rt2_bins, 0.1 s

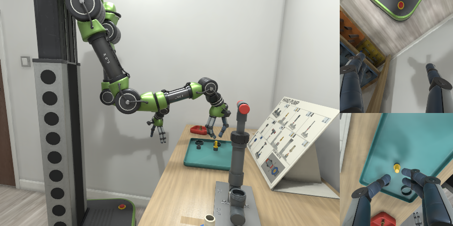R 635 -181 841, 0 0 -100, -96 -28 0, 23, tips 0 -21 146, 12 20 146, -12 19 146. L 379 252 688, 0 0 -100, -50 87 0, 126, tips 0 75 145, 12 -74 147, -12 -74 147. Camera 306 -1046 1103, 12 98 -18, 99 -11 3

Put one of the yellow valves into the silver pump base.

0 128 128 122 128 128 128 207 128 128 128 128 128 128 128 128 128 128 128 128 128 128 128 0 128 128 128 128 128 128 128 128 128
